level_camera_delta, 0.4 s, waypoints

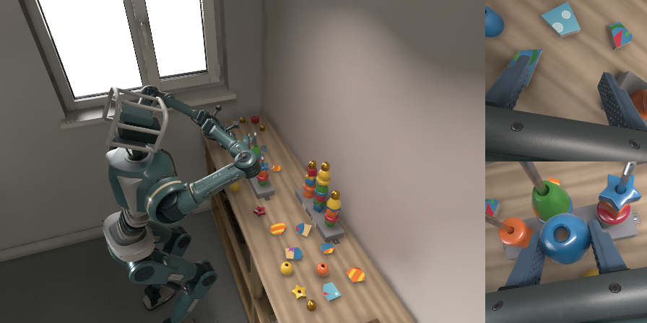R -22 952 1274, 66 72 21, 30 0 -95, 46. L -105 1020 1521, 52 72 47, 67 0 -74, 74. Base. Camera 1166, -2 63 78, 100 3 0

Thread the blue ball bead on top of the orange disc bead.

R481471591501500500491 L445543631499470500500 B500500500
